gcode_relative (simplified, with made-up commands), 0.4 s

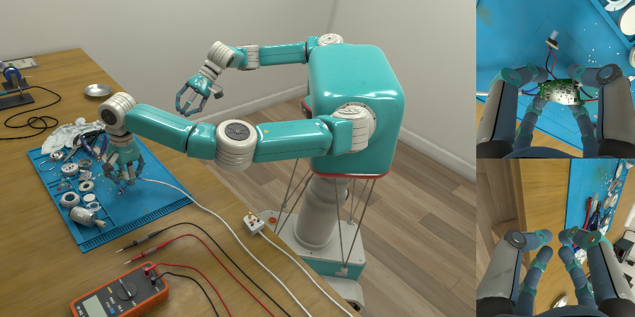R 552 92 106, 46 50 -73, 87 -9 48, 15, tips 0 -14 123, 14 0 123, 0 14 123, -14 0 123. L 642 375 47, 0 0 -100, 75 67 0, 32, tips 0 26 123, 20 0 122, 0 -20 122, -27 0 122. Camera 319 1090 733, 3 -78 -62, -99 -11 9

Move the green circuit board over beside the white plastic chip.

T1 G91 G1 X0.0 Y0.0 Z0.0 A0.0 B0.0 C0.0 S14.9
T2 G91 G1 X-5.5 Y-36.7 Z7.9 A0.0 B0.1 C-4.7 S17.9
